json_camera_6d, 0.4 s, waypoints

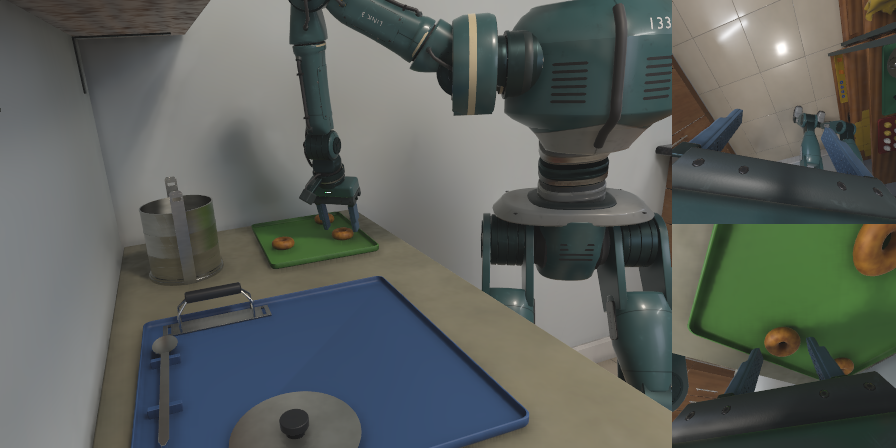R 11 1 1142, 19 80 58, -92 -7 39, 62. L 762 -59 499, 7 95 30, -98 0 21, 110. Base. Camera 388, -7 -95 -30
{"right": {"position": [0.011, 0.001, 1.142], "rotation": [-0.346, 0.603, -0.719, -0.919, -0.065, 0.388], "gripper": 0.062}, "left": {"position": [0.762, -0.059, 0.499], "rotation": [-0.200, 0.312, -0.929, -0.977, 0.001, 0.211], "gripper": 0.110}, "base": [0.000, 0.000, 0.000]}

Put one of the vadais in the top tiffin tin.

{"right": {"position": [0.013, 0.018, 1.148], "rotation": [-0.346, 0.602, -0.720, -0.920, -0.066, 0.388], "gripper": 0.062}, "left": {"position": [0.762, -0.059, 0.499], "rotation": [-0.201, 0.312, -0.929, -0.977, 0.001, 0.211], "gripper": 0.110}, "base": [0.000, 0.000, 0.000]}
